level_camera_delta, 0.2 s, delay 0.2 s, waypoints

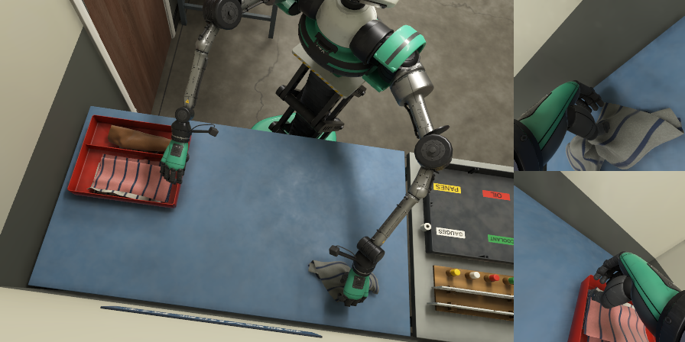R -187 1138 409, -8 95 -29, -22 -30 -93, 19, tips 15 30 124, 21 64 126, 4 64 125, -13 65 122, -28 66 109. L 371 1210 48, -1 100 0, 18 1 98, 31, tips 15 -23 125, 21 -70 125, 4 -70 125, -13 -70 122, -28 -72 109. Base. Camera 2083, 6 93 36, 100 -7 0

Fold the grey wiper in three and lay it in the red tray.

R500500501498500500499t500500500i500500500m500499500r500499500l500499500 L500502497500500500501t500500500i500501500m500500500r500500500l500502500 B500500500
